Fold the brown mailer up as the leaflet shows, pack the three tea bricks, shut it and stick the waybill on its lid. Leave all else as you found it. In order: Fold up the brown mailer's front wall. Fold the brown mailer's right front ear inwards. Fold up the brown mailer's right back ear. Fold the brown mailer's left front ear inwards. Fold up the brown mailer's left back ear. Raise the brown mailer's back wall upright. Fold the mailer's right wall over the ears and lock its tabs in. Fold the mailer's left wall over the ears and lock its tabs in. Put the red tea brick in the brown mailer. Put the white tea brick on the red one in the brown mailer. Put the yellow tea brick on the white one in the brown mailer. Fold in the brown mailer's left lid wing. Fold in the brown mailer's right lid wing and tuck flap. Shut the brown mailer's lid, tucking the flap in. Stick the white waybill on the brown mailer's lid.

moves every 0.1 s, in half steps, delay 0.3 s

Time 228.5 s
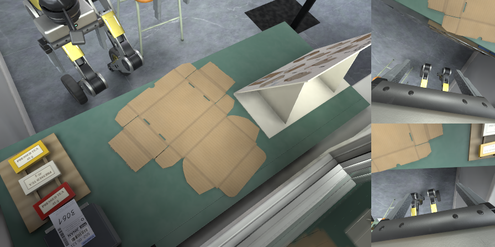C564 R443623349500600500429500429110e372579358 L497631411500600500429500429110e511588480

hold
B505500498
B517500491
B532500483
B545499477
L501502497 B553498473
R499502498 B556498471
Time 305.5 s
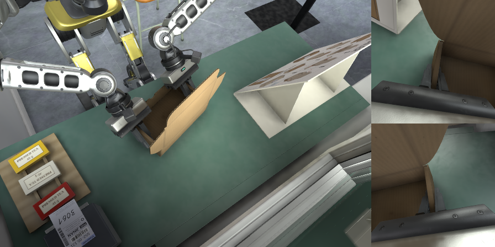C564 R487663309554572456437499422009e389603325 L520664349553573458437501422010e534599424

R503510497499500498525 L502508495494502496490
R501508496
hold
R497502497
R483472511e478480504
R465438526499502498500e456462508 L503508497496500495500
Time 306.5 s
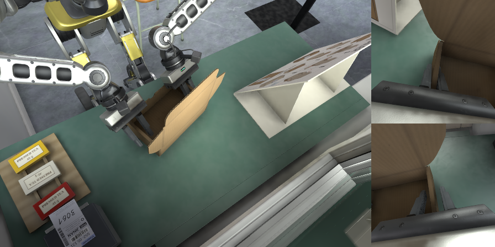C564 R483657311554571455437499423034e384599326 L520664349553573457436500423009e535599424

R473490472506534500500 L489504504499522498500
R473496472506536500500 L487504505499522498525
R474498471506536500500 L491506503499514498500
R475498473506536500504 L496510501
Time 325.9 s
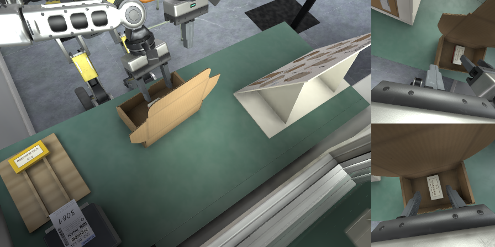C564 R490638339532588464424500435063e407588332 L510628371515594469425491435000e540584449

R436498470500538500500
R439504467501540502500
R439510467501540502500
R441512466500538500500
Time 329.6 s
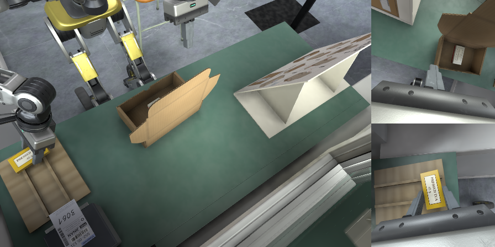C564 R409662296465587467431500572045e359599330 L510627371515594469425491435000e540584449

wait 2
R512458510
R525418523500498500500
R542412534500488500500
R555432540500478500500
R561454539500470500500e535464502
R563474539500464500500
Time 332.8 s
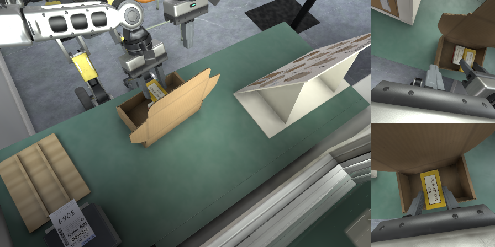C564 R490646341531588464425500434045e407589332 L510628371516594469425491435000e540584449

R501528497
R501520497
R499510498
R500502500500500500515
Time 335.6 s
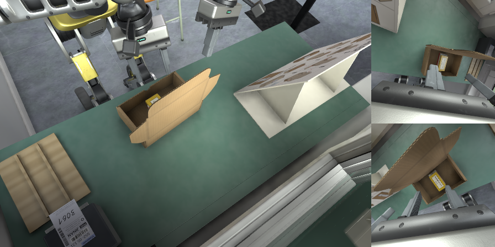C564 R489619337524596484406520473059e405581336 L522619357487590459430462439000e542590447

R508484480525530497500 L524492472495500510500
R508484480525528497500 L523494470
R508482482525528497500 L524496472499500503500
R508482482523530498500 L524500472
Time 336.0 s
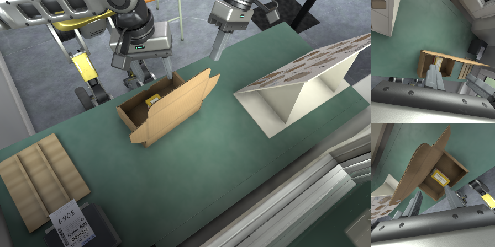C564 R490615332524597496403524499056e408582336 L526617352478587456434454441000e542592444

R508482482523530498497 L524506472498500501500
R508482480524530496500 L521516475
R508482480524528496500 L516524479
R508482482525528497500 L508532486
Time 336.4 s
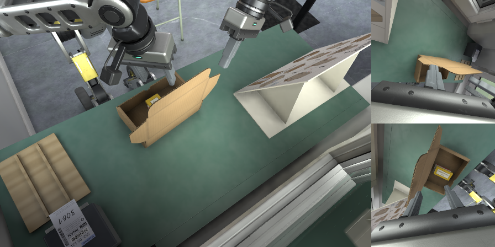C564 R492611328526596509406523525056e411583336 L531616345475586455435451442000e540593438

R510482481523530498500 L502536493
R510484481523530498500 L499538498e507512508
R512486481525528497497 L496538501e508508510
R519500487525528497500 L496534501
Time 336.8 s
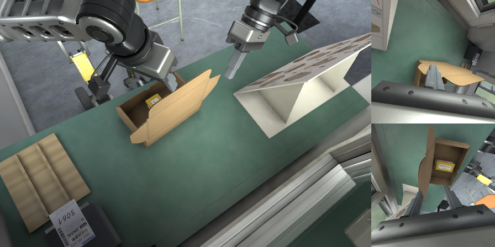C564 R494607324532593520415519549053e414584337 L535621341475586455435450442000e539596434

R526518495520526497500 L496530501
R529540504512516498500 L497524499
R529552515506506498500 L498516501
R519536512 L500508500
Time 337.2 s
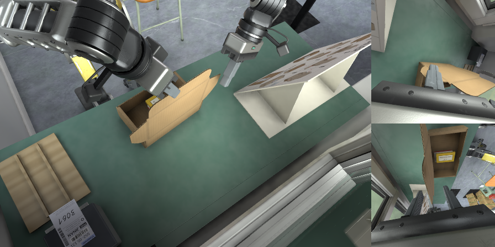C564 R497605321538588529428509569050e419586339 L534629341475586454435450442000e541599436

R506512504 L500502500
hold
hold
R500500500500500500470
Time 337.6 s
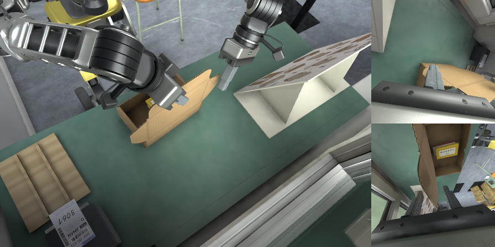C564 R502613323542585531434505575050e419591337 L534633341475586455435451442000e541600436

hold
hold
hold
R500500500500500500480
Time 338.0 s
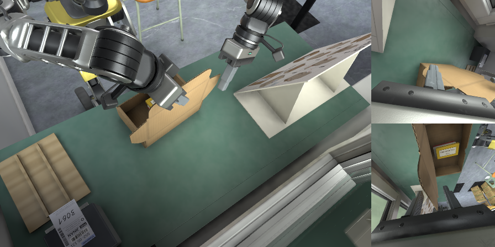C564 R502613323542585531434505575036e419591337 L534633341475586454435451442000e541600436

hold
hold
hold
R500500500497500499500
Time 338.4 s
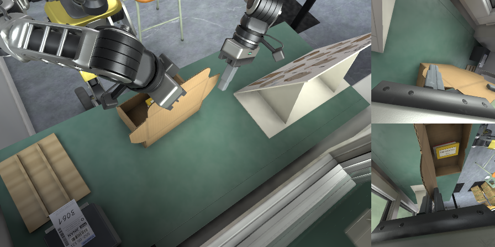C564 R502613323542585531434505575003e419591337 L534633341475586454435450442000e541600436

R498504501488500491500
R496508501477500483500
R495512504473500480500e426496474
R495516504474500482500 L499502503
R496516501483500489500 L490502514
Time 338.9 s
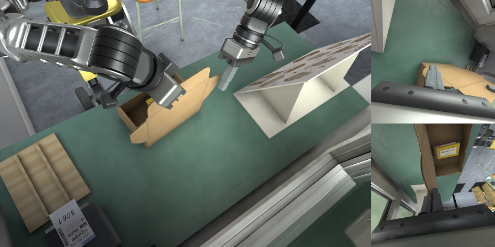C564 R502613323544585528434510574002e416591335 L534632341475586454435450442000e541600436

L482500526497498499500
L477498530492494496500
L473498531491492493500
L465500526490492491500
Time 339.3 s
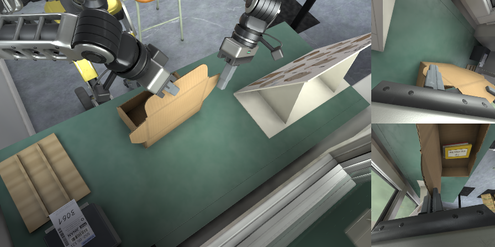C564 R501614324556581515437531571002e403590331 L532633342475586454435451442000e542601438

R504514494498502501500 L459502517490492489500
L453502506490494491500
L453500494490494491500e496482501
L458500483491490486500
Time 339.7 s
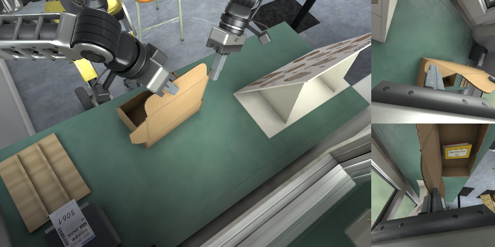C564 R501614325556582516436530570002e403590331 L527632348483583447436450442000e545600448

L463502475491490480500
L472502470495490474500
L479502467498492471500
L488500466499494473500
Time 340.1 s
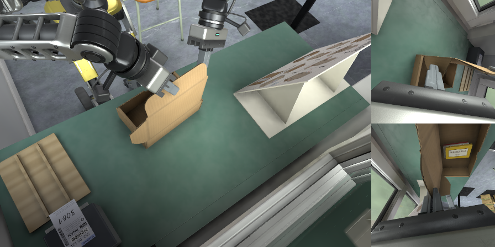C564 R501614324556581516436531570002e403590330 L518632348494580440435451441000e544596449

L495500468498494477500
L502500471498496484500
L504502482
L503500508501502508500
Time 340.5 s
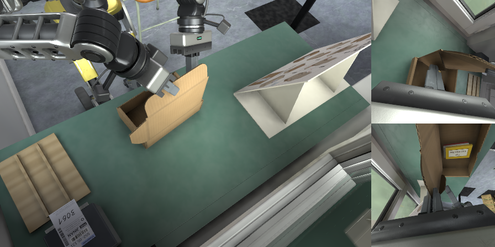C564 R501614324556581515437531571002e402590330 L513632342515577438431463438000e540591440

R501514497 L501500532502506523500
L515500541504508528500e528518558
L526502537506510528500
L533502533506512528500
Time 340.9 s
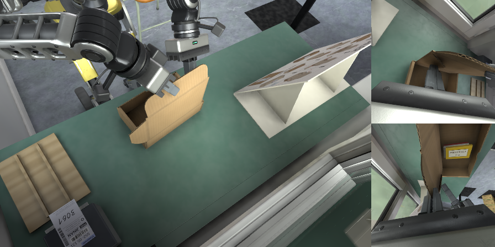C564 R501614324556581514437531571002e402590331 L513632340519576438430466437000e538590437

L534502528506512528500
L523500517504508518500
hold
hold
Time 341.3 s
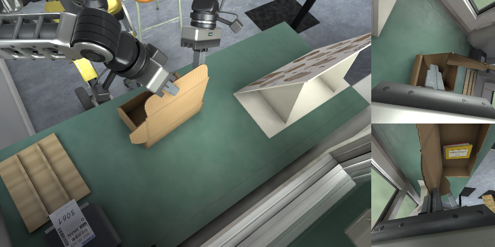C564 R501614324556581514437531571002e402590331 L518632348498580440434454441000e544595449

hold
hold
R502502499500500500500
hold
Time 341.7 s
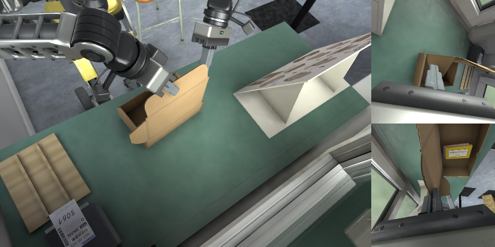C564 R501614324556581514437531571002e402590331 L521632351489580441435450443000e545598452

R501502497
hold
R500500500500500500500
hold
hold
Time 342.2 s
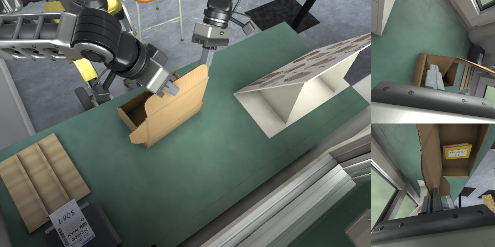C564 R501614324556581515437531571002e403590331 L521632350490580442435450442000e545598451

hold
R502500499499500498538 L503494501
L512460509
R497496497498500501537 L521422518500498500510
R478470491496498501500 L522406520501496504506
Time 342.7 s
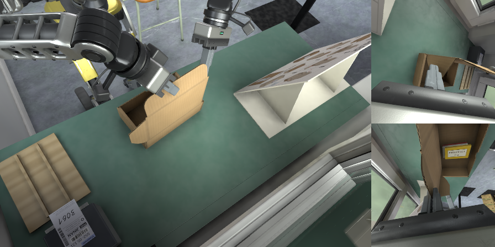C564 R501614324556582515437530571002e403590331 L521632350490581442435450442000e545598451

R462448482496492499497 L517412513505490509500
R461452476490482497500 L507436502508484516508
R471472472485474495492 L497462492508480523513e487476481
R479490471482470496500 L493480486510478526500e489482481
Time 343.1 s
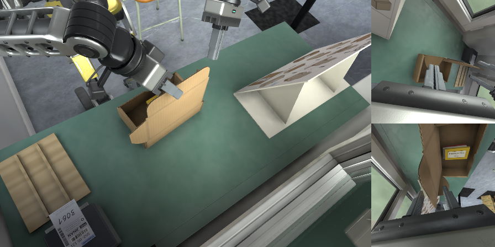C564 R498609323556582514436532570047e402589331 L525616354489581442438449440002e544594453

R483498472482468496495 L490486484510476526506
R488502473482468496500 L488490485510476526500
R488504473482468496495 L488490485510478526507
R488502473482468496500 L490490484510478526500
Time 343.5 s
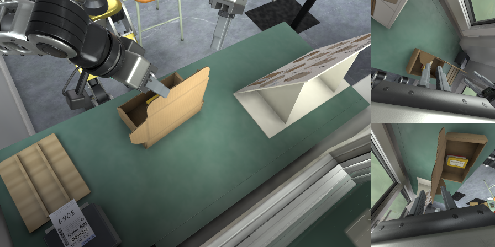C564 R492604317555582516425541552033e399588331 L524607352484582445458444429021e542589449

R488502473482468496496 L490490484510476526506
R488504473482470496500 L490490484508476527500
R488502473482470496495 L488488485508478527506
R488504473482468496500 L488488485510478526500
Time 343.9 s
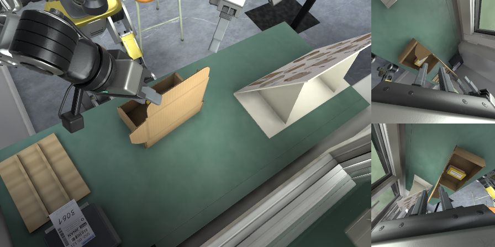C564 R489604311554583518416549526024e401589330 L522605349477582448482444419034e540588444

R489506474482468496495 L488490483510476526505
R490510474481470494500 L489492483510476526500
R492512477481468494495 L489492483510478526504
R494516479482468496500 L489494483510478526500
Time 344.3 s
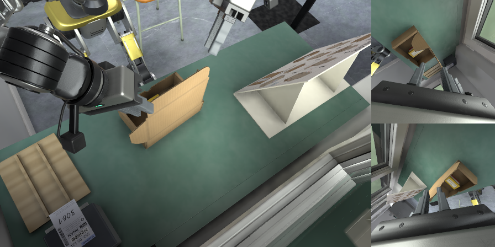C564 R486605305552583519415553498014e403590331 L519602345469580449508449414045e538587440

R497520480482470496500 L487498481510476526500e493498492
R497526480482470496500 L487504481510476526500e495498491
R498534482482468496491 L488506479509478524500
R502552487482470496500 L487510477510478526500
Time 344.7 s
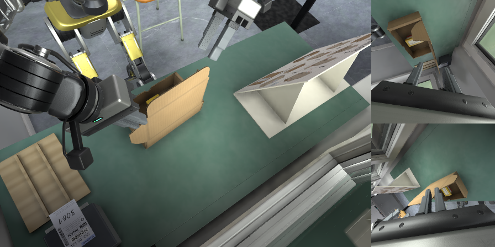C564 R485608300550584520421554471009e406591331 L517601341462577449533460415049e537587436

R501570491484474497500 L484514474508476527500
R499588498491484499500 L479526465507478525500
R500590506 L470536460508480523500
R500560506 L467546457505488515500
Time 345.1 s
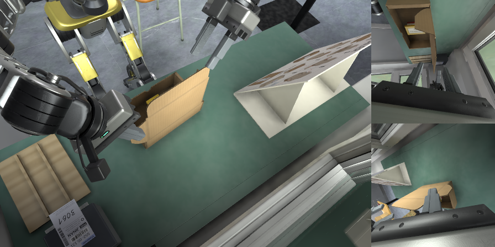C564 R485618296549585519432551447000e407595330 L514603337456573447554475420049e536588434

R499520503499500498500 L467544463
L481528477
R498498501500500500500
L500500500
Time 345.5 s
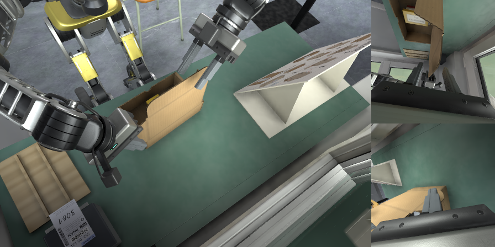C564 R485633297548586520435550442000e401604326 L508611328453569445566487426049e535592429

hold
L500498500500498500471
hold
hold
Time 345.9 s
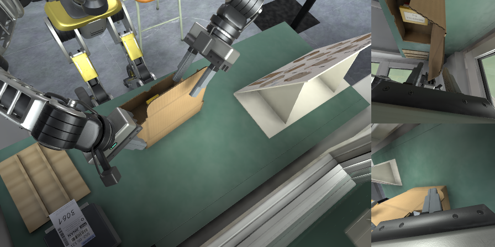C564 R485632297548585519435550442000e400604326 L506613326453569445566486426049e534593426

hold
L500500500500500500480
hold
hold
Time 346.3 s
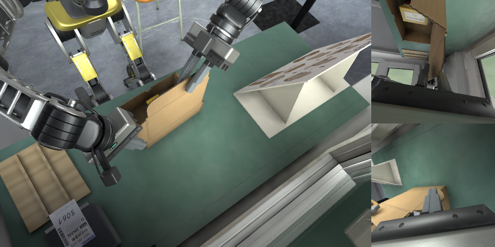C564 R485632297548585519435550442000e401604326 L506613326453569445567486427020e534593426

hold
L500502500499502498500
L500504500493502492500
L498508501486502486500
L498512501484500485500e511492526
L498514501484500487500e512498521
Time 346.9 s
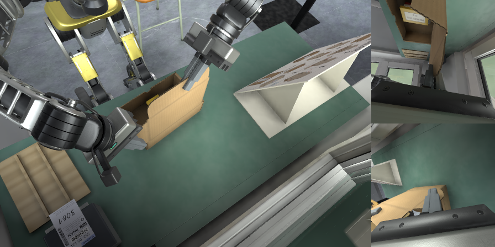C564 R485632297548585519435550442000e401604326 L506613326453569445566486427002e534593426

R489502506499502498500 L499516498490502491500e507500512
R480502514499504496500e452498492 L501514497e503504503
R473500520494506496500
R472498529491506493500
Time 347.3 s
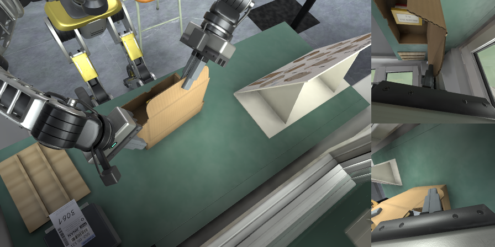C564 R484632297548585519435550442000e401604326 L506613327460567437564471429002e536592431

R478500538490508491500
R487502541490508491500
R499502545490508491500
R510500545488508491500
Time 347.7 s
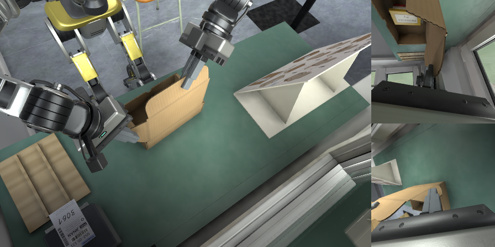C564 R479632302552584513435550443000e388604324 L505614327460566436563469428003e536592432

R523500540485508493500
R531500531481510494500
R534502522475510496500
R536502517470508500500
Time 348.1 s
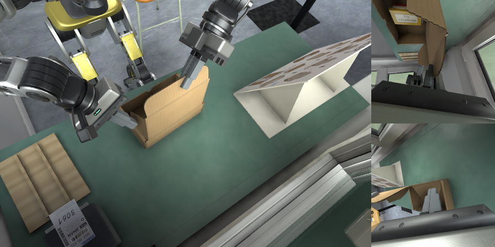C564 R479632311559580502435550443000e378605325 L505614327459566437562469428003e536592431

R535500508474506503500
R532500501477506502500
R528500496484504502500
R518500496492500501500
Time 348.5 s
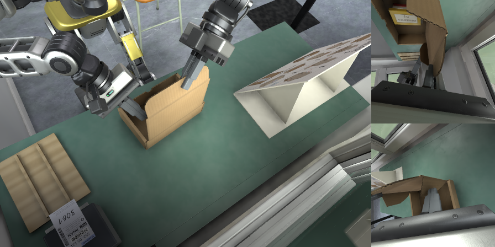C564 R485632316561577482431540440000e380602325 L505614327460566436563469429003e536592431

R492500496506496500500
R468500499523494498500
R456500490530492500500
R458502479530490502500
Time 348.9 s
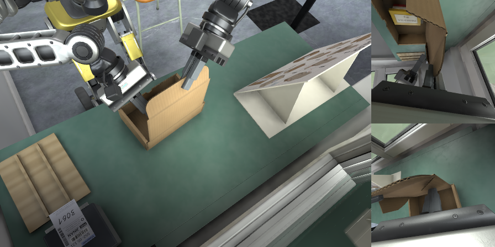C564 R490632316559575471429532437000e386600325 L506614326460566436563469429002e536592432

R462502471529488502500
R467500469527488503500
R480500480518494502500
hold
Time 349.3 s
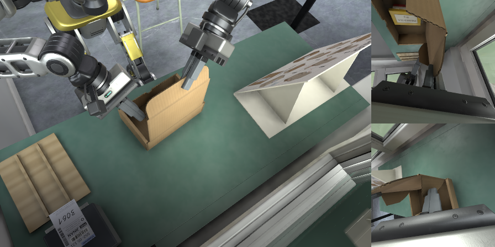C564 R482632314560579490432543440000e378603325 L506614326461566436563469429002e536592432

R499502498500500500500
hold
hold
R501488497510512505510 L501514497493498492500
